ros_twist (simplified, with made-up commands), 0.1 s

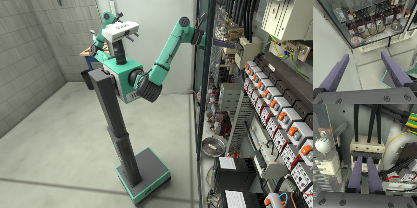R 364 -513 684, 68 -68 -29, -71 -71 0, 12. L 284 213 633, 49 -58 -65, -82 -56 -12, 80. Camera -304 -904 924, 43 68 -59, 80 -59 -10

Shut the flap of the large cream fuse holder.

right_twist: {linear: {x: -0.126, y: 0.160, z: 0.055}, angular: {x: 0.16, y: 0.17, z: -0.01}}
right_gripper: {position: 0.035}
left_twist: {linear: {x: -0.011, y: 0.008, z: 0.001}, angular: {x: 0.00, y: 0.00, z: 0.00}}
left_gripper: {position: 0.080}
